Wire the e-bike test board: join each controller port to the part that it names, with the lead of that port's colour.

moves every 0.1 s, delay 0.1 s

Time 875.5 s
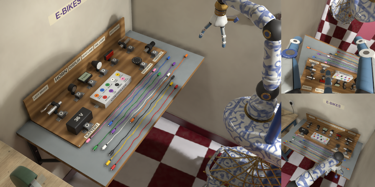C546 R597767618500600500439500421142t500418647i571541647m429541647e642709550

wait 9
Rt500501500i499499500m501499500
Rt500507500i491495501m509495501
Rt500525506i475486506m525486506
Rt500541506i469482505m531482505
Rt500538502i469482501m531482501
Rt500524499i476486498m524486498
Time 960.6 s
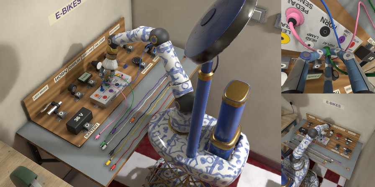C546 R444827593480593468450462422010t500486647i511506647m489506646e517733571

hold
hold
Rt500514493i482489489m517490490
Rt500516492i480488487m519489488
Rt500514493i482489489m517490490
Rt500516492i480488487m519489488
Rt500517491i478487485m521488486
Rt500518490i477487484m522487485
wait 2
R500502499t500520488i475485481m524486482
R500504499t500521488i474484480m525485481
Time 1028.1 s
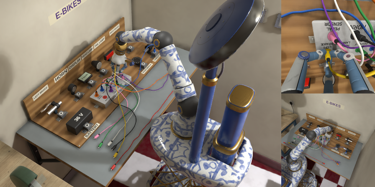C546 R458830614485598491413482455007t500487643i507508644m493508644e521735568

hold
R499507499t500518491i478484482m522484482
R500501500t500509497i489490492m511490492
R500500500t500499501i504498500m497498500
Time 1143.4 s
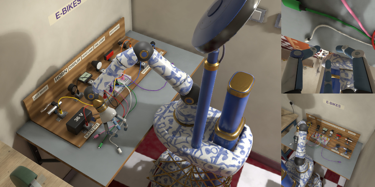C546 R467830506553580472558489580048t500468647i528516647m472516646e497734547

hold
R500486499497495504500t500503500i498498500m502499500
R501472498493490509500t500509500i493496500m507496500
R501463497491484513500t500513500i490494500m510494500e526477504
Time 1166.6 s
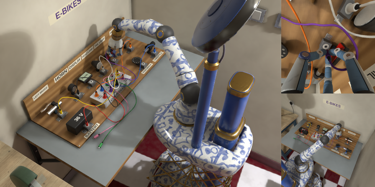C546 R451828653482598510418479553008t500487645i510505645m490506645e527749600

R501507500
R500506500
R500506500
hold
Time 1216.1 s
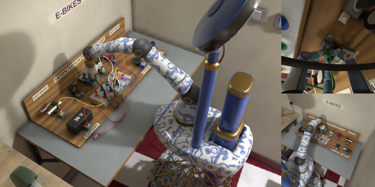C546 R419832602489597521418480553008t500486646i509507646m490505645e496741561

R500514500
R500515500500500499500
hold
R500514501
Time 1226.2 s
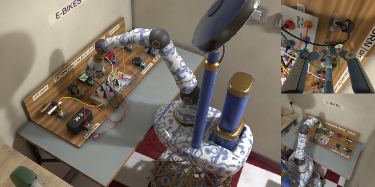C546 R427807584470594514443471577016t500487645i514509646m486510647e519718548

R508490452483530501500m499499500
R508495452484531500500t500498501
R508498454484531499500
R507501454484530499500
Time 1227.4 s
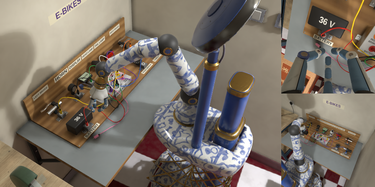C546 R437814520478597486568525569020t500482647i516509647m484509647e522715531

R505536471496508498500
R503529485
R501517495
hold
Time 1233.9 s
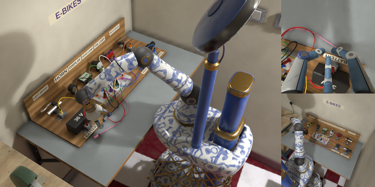C546 R442825514523596517426528439020t500482647i516509647m484509647e496733535

R477492478500504501500
R470509472500504501500
R476521477500503500500
R488523487
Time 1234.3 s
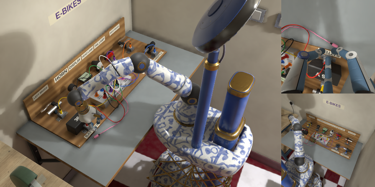C546 R432824505523596516423528443020t500482647i516509647m484509647e488743528

R496515495
hold
hold
hold
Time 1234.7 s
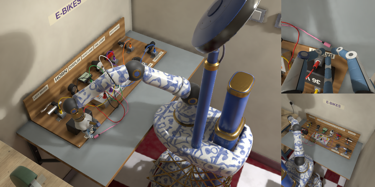C546 R430829503523596516422528443020t500482647i516509647m484509647e487746527

hold
R500493500501508503500
R500486501502517505500
R501481501502524507500
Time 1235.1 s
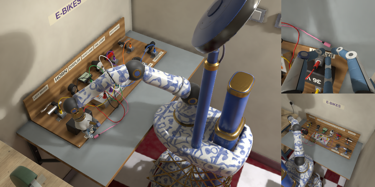C546 R430827503522596515417526450020t500482647i516509647m484509647e488743527

R501480501502528508500
R502480501502531508500e513483505
R502480501501532508500
R502482502500532507500
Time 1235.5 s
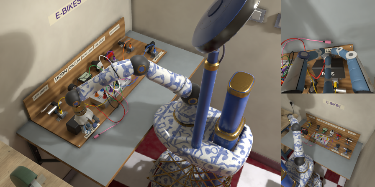C546 R430819503516598510402517490020t500482647i516509647m484509647e494736528

R502483501500531507500
R502484502500531506500
R503484502499532506500
R503484502499532506500
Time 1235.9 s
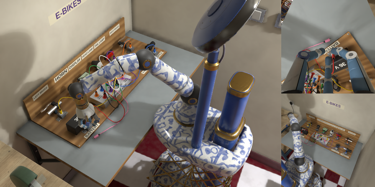C546 R431812504509599504407507537020t500482647i516509647m484509647e501729529

R503485503498532505500
R504486504497532505500
R505487505497532504500
R507491506497531504500
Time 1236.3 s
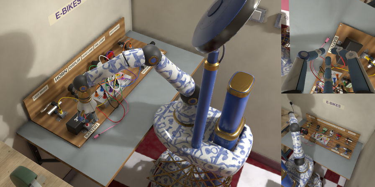C546 R432806505502600499435502576020t500482647i516509647m484509647e508723529

R508497507496531503500
R508504507495532503500
R507510507495532503500
R506513505495531502500
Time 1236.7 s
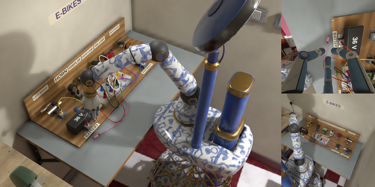C546 R435806507495600493477505597020t500482647i516509647m484509647e515719530

R505515504494531501500
R504516503493532501500
R504516503493532501500
R503517503493531501500
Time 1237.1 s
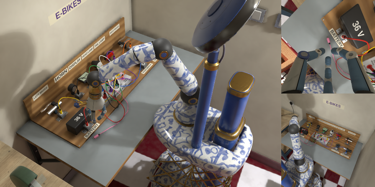C546 R437812509489599488524514596020t500482647i516509647m484509647e518717530

R503518502492531500500
R503521501491531500500
R502523502492529500500
R502525501494519500500
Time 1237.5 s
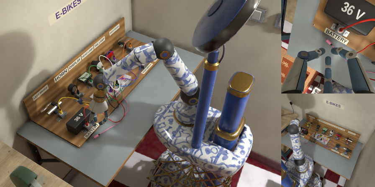C546 R438821509482597483564525573020t500482647i516509647m484509647e518717529

R501524500497508500500
R500515500
R500505500
hold
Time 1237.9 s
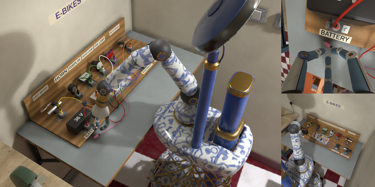C546 R438829510480596482573527563020t500482647i516509647m484509647e515719529

hold
R498507498
R496514496
R496519495500501500500
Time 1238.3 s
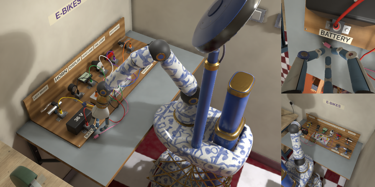C546 R437832509480596482573527563020t500482647i516509647m484509647e513720529

R497520496
R498518498500501500500
R499514499
R499510500
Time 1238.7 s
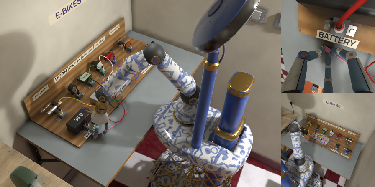C546 R436840508480596482573527562020t500482647i516509647m484509647e508723528

R500508500
hold
hold
Rt500499501
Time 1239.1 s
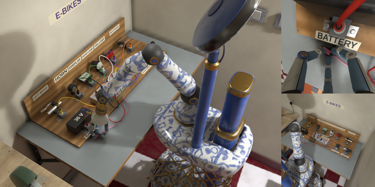C546 R436841508479596482573528562020t500482646i516509647m484509647e507724528

hold
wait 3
R499504498t500498501
R498504497
R497505496
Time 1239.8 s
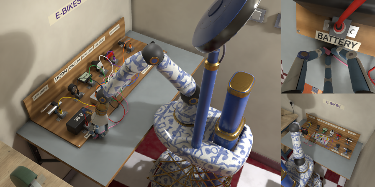C546 R436841507479596482573528562021t500481647i516509647m484509647e507724528

R497504497
R498503498
hold
hold
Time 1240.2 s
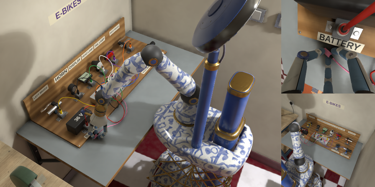C546 R435842506480596482573527562020t500482646i516509647m484509647e506725527

hold
hold
Ri495497500m505497500
R500502500
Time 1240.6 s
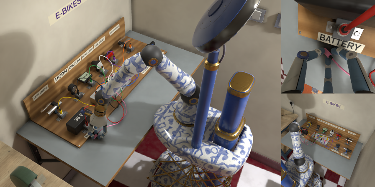C546 R435842506480596482573528562020t500481647i516509647m485509647e506725527

Rt500499500i495497500m505497500
R501502500t500502499i498499498m502499498
Rt500506498i493496496m506496496
hold
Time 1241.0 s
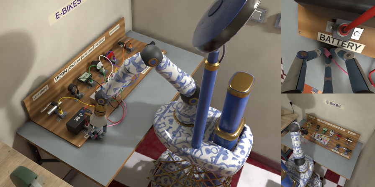C546 R435842506480596482573527562015t500481646i512507647m488507647e506725527

R500501500t500506498i493496496m507496496
R500500500t500507498i492496496m508496496
R501500500t500508497i491495495m509495495
Rt500508497i491494495m510494495
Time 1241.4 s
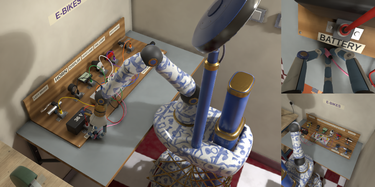C546 R434841506480596482573527562014t500482646i512507646m488507646e506725527

Rt500509497i490493494m511493494
hold
R500500500
R500498500
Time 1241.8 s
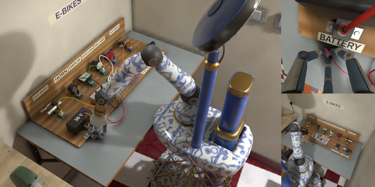C546 R435841506480596482573527562013t500483646i512506646m489506646e506725527

R500497500
R501496500
R501496500
R500497501
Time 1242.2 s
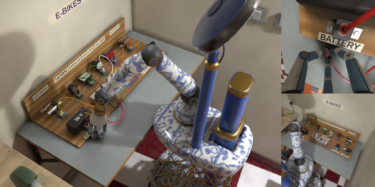C546 R435840506480596482573527562011t500484646i511506646m490505646e507724527

hold
hold
hold
R502486503t500512493i484492490m515492490
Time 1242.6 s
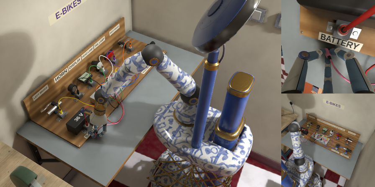C546 R435840506480596482573527562011t500484646i511506646m490505646e507724527

R505472508t500515492i481490488m518490488
R510461518t500515492i481490488
R514458526
R517459534501500499500i481490488
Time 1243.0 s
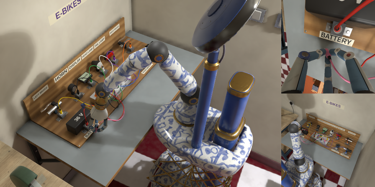C546 R438827512480596482573527562009t500485645i511506645m490505645e518717530

R520464539502499498500
R522470544503499497500
R523474546503499496500
R522478548504499496500
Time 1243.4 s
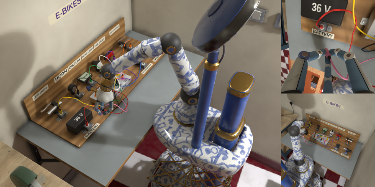C546 R446812529482597484573524564009t500485645i510506645m490505645e531712535

R522482549505498495500
R523485550505498495500
R523487551505499495500
R523490552505499494500
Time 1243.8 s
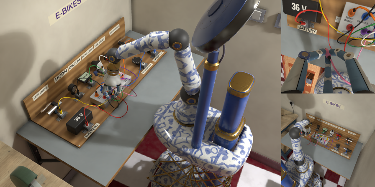C546 R456805550488599490573516566009t500485646i510506645m490505645e537710537

R522492553506498494500m518491488
R522494553506498494500
R522496553506498494500
R522498553506498494500
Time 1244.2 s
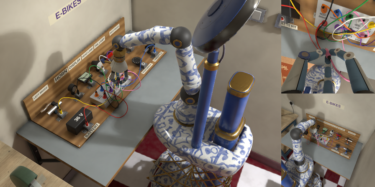C546 R466801572496600497572505569009t500485645i510506645m490505645e538710541

R521500553506498494500
R522502553505498494500
R522504553505498495500
R521506553506498495500
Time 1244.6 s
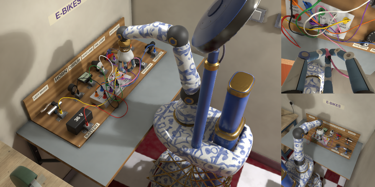C546 R476802595504600504570495571009t500485645i510506645m490505645e534712546

R521508552505499495500
R522511552505499495500t500515492m518492489
R522514550505499496500
R521518548504498496500
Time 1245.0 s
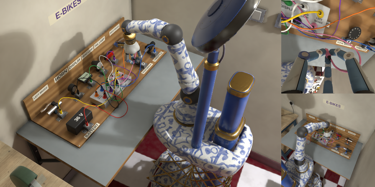C546 R486806618511599510568485572009t500485645i510506645m490505645e528715554

R521523547504498497500
R520529544503499498500
R518533538
R512532527i480489487m519489487
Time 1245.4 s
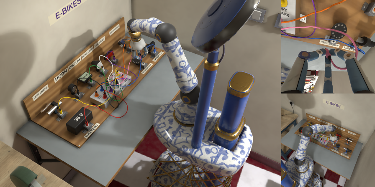C546 R495816637514598514566480572009t500485645i510506645m490506645e522722565

R506527515
R502515506
R501505501
hold
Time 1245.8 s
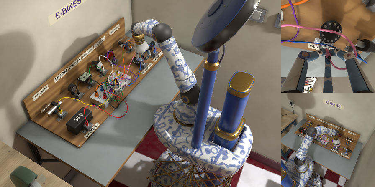C546 R498826643514598514566480572009t500485645i510505645m490505645e520725569

hold
hold
R499502500503500496500
R498505499506501493500
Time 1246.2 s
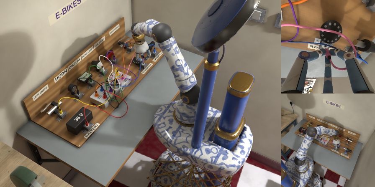C546 R498826643515598515566479572009t500485645i510505645m490505645e519725568

R498506498507501491500
R499506498507501491500e487505494
R499506499e492504497
R500505500
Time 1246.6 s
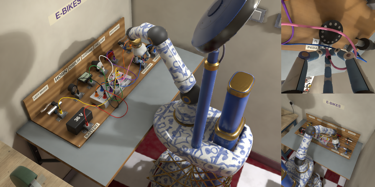C546 R497829643527593524563464569009t500485645i510505645m490505645e513727566

R500506500
R500506500
hold
R501502500
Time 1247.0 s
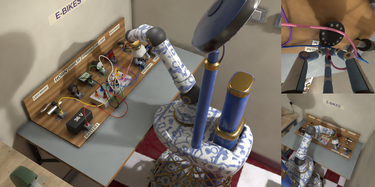C546 R497831643527593524563464568009t500485645i510506645m490505645e513728566

hold
hold
R500506500t500520488i474485480m526485480
R500510500t500522487i472484478m527485478
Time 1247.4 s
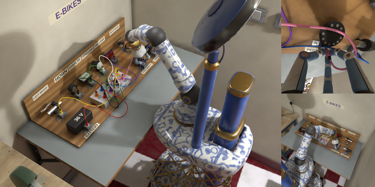C546 R497831643527593524563464568009t500485645i510506645m490505645e512728566

R500511500m528484478
R501511500
R501510500
hold
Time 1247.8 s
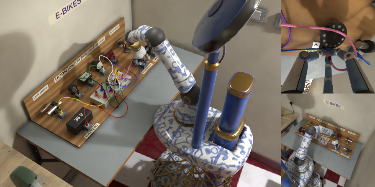C546 R497833643527593525563464568008t500487644i510507645m491507645e512729567

hold
R500504500499500499500t500519489m527483479
R500499500t500512493i481487486m519488486
R500499500t500499500i498497497m502497497
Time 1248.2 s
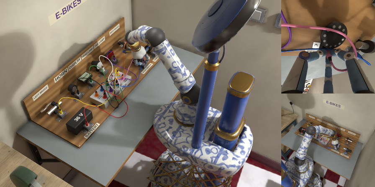C546 R497832643527593524563464569008t500487644i510507645m491506645e512729567

R500498500t500490502i510504501m490505501
R498492498t500489502i512506501m488506501
R496483497t500489502i512506502m488506502
R495471494t500495501i509505502m494503501
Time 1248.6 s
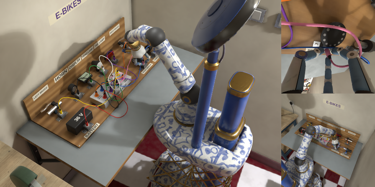C546 R496829642527593524563464569031t500476646i520511646m480512646e513728565

R494461493t500499500i504503501m499501500
R495455491t500501500i502501500m501500500
R497455490i500501500
R499455489t500501500i498499500
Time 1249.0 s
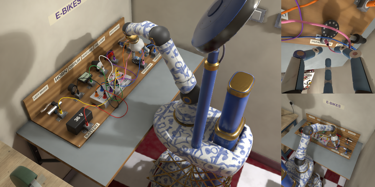C546 R494811638527593524563464569035t500475646i524514647m479512646e518721559

R502456487
R506457485
R509459483i499499500
R512461481
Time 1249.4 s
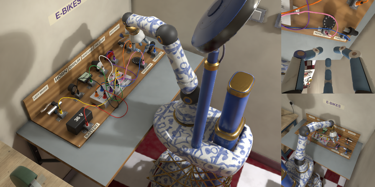C546 R496792632527593524563464569033t500475646i522513647m479512646e527715552

R513464480
R512471482
R510480486
R505490493
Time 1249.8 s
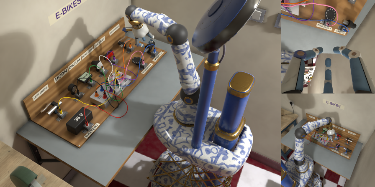C546 R501779624527593524563464569033t500475646i521512647m479512646e536711546

R501497498
R500500500
hold
hold
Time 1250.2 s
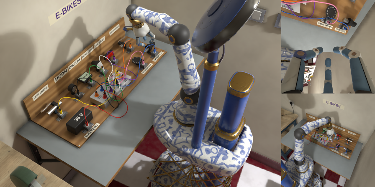C546 R502778623527593524563464569033t500475646i521512647m479512646e537711546

hold
hold
hold
hold
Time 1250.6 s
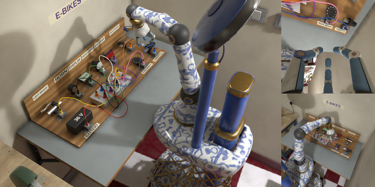C546 R502778624527593524563464569033t500475646i521512647m479512646e537711546

hold
hold
